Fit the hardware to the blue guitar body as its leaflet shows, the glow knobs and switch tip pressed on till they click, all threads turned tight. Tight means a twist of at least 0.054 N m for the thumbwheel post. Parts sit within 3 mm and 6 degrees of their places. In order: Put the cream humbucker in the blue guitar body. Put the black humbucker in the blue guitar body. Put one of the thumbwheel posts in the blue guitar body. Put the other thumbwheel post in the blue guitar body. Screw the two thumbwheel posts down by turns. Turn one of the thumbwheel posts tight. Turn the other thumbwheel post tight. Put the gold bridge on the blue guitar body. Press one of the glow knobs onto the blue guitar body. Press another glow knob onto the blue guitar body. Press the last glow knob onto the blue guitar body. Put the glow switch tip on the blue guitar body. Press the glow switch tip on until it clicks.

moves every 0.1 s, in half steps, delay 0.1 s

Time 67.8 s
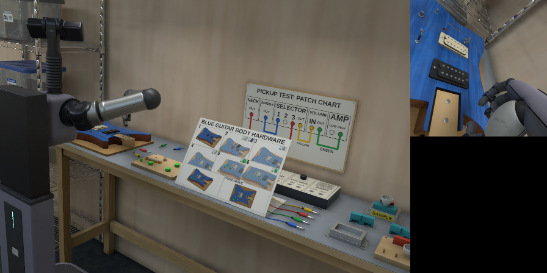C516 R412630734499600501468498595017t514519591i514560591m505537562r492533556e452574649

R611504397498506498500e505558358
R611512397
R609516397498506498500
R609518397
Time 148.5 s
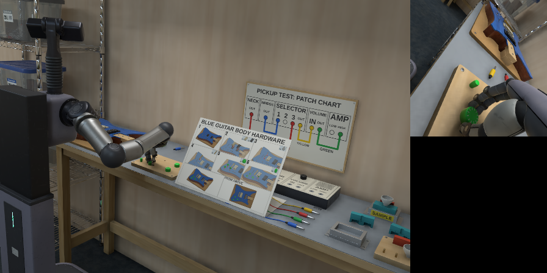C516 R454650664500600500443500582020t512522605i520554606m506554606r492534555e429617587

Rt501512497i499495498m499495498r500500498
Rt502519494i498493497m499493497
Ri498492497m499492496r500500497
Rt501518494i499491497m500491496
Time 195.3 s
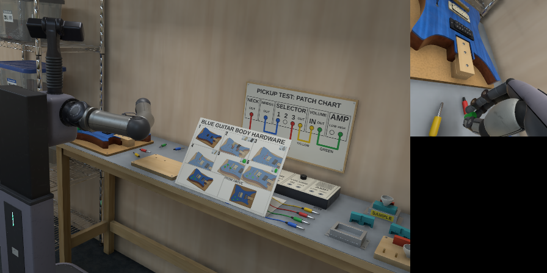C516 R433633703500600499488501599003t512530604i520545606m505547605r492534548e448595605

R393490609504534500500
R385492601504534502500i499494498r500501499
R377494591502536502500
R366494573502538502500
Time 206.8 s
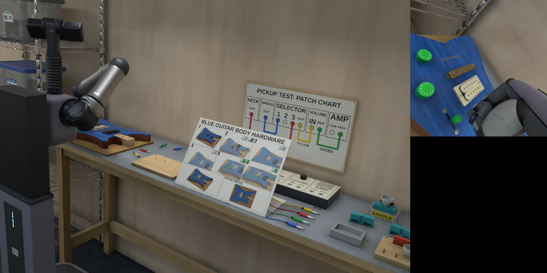C516 R364629740500600500538500593000t519538568i514541605m505537563r491534556e412549684

R500516498500484500500i500497499
R500516498500484500500i500498500
R500514500500486500500
R500512500500488500500i500501500
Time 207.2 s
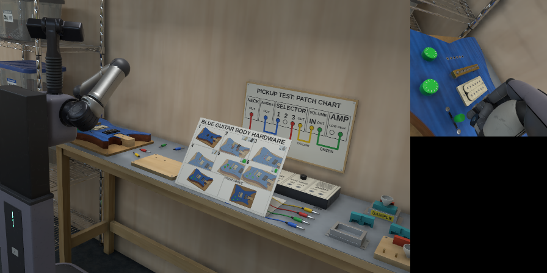C516 R364631740500600500531500595000t518537567i515540604m505536563r491534555e413550684

hold
hold
Ri500501501
Ri500501500
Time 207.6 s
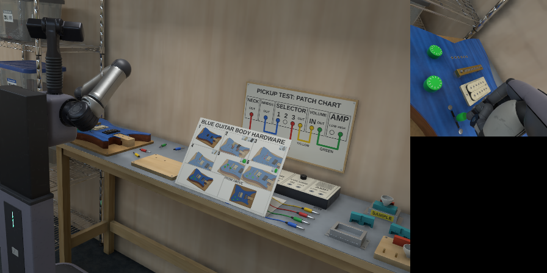C516 R364633740500600500527500596000t518537568i515538604m505536563r491534555e414551684

hold
Ri500502501
hold
R498504500
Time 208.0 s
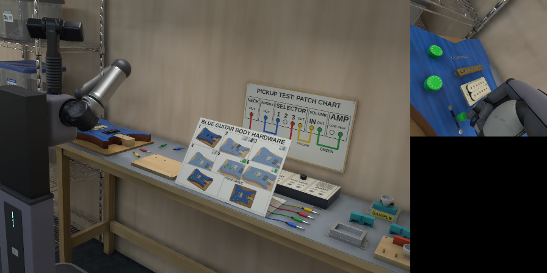C516 R364633740500600500526500596000t518537568i515540605m505536563r491534555e414551684

R498510502
R498516502
R500516502
R502512504
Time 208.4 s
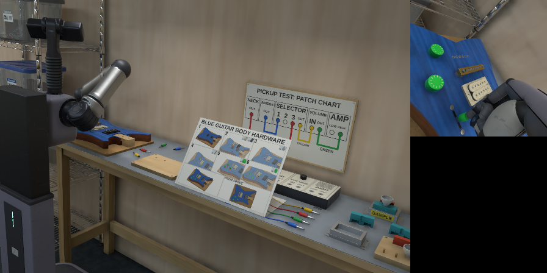C516 R364634740500600500526500596000t518537568i515541605m505536563r491534555e414551685

R504508504
R506508506
R506508506i499501500
R506508506
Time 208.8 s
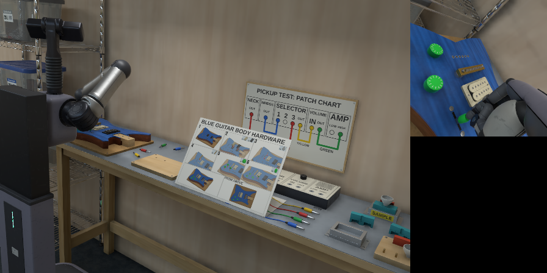C516 R364635741500600500526500596000t518537568i515539604m505536563r491534555e414552685

R504510504i499503501
R502512500
R502516500
R500516500
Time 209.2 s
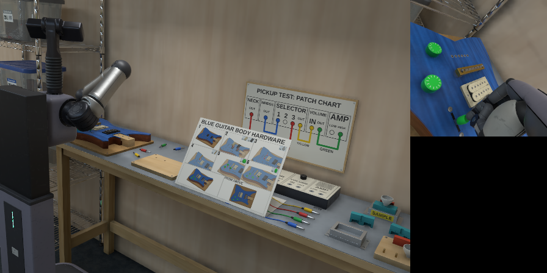C516 R365635742500600500526500596000t518537568i515537604m505536563r491534555e414552685

R500518498i499505502
Ri499506502
Ri498507502
R498506496
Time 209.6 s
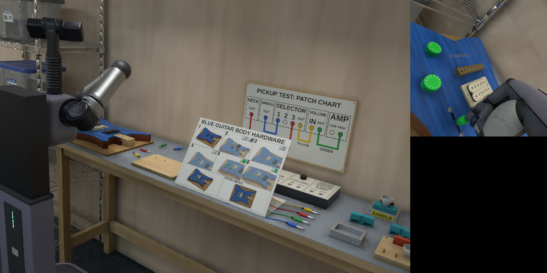C516 R365636742500600501527499596000t518537568i515537603m505536563r491534555e414552686

R496496492
R496486492
R496480494i498507502e506494492
R496482496i498507502
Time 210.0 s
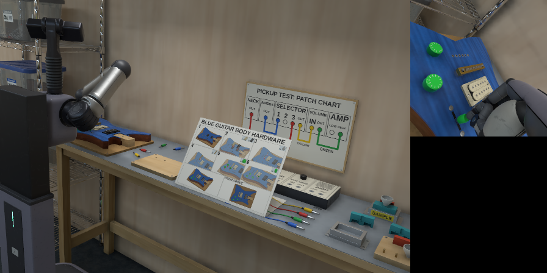C516 R364635741500600500526500596000t518537568i515539604m505536563r491534555e414552685

Ri499502501
Ri500499500
Ri501497499
hold
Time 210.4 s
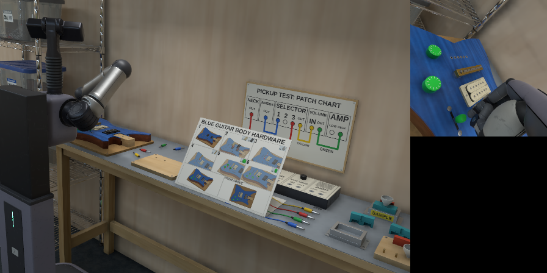C516 R364633741500600500526500596000t518537568i514542605m505536563r491534555e414551684

hold
R500478498
R502458496i499501500
R508432484500498500500
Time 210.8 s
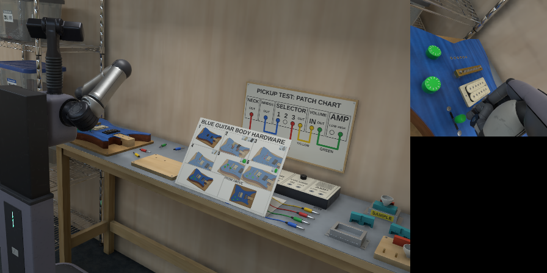C516 R364632741500600500526500596000t518537568i515538604m505536563r491534555e414551684

R518420468
R526418452500496500500e544472428
R532422444i500501501
R532432442500496500500
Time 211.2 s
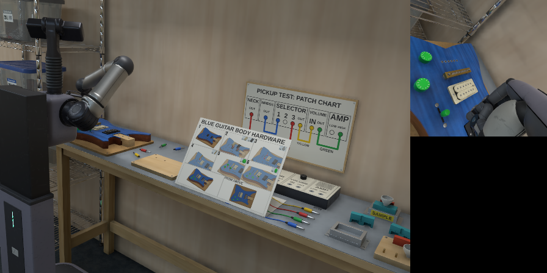C516 R367620736500600500525500597000t518536568i515538604m505536563r491534555e418546676

R530440446500496500500
R526452452500496500500i500502501
R520460462
R512474476
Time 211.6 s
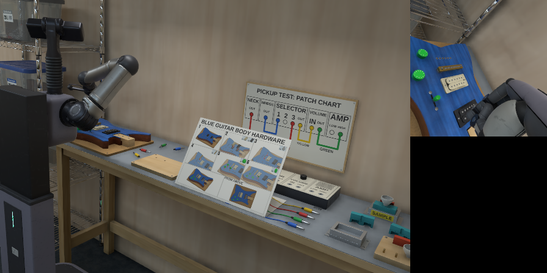C516 R372611728500600500523500597000t518537568i515540605m505536563r491534555e426544664

hold
hold
hold
hold
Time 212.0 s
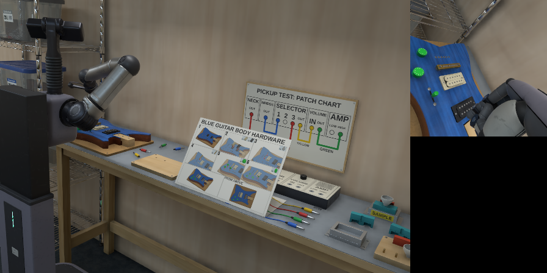C516 R373608725500600500523500597000t518537568i515540605m505536563r491534555e428544660

Rt500501502i499502501
Rt499499515i499514503m500501509r500499504
Rt497484532i500530504m499508527r500502522
Rt496464534i502541501m498532540r498524543
Rt496456521i504537497m499550532r497548541
Rm499544515r497549524
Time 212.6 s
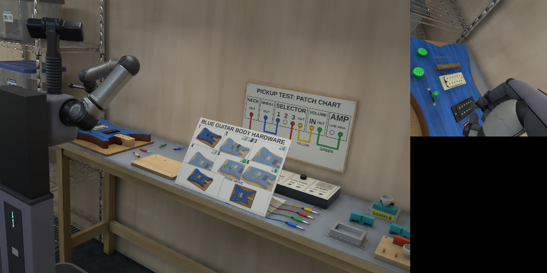C516 R373608725500600500523500597019t515524598i515566608m504545590r491535580e428544660

Rt499484498m500524502r501530506
Rt500493498m500509499r501514498
Rr501509498
hold
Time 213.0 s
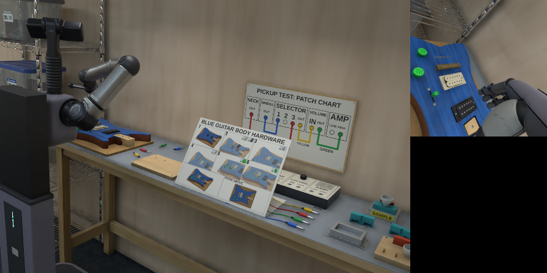C516 R373608725500600500523500597081t513491604i518589604m503588606r490584604e428544660

hold
hold
hold
hold
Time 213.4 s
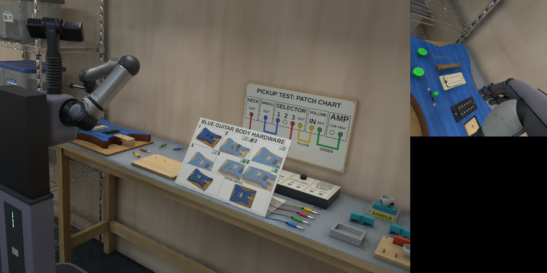C516 R373608725500600500523500597081t513489603i518589604m503589605r490590602e428544660

hold
hold
hold
hold
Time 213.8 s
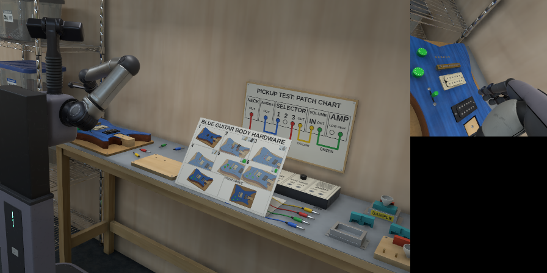C516 R373608725500600500523500597081t513489603i518589604m503589605r490590602e428544660

hold
hold
hold
hold
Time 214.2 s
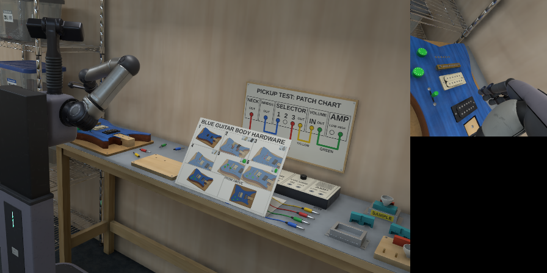C516 R373608725500600500523500597081t513489603i518589604m503589605r490590602e428544660

done
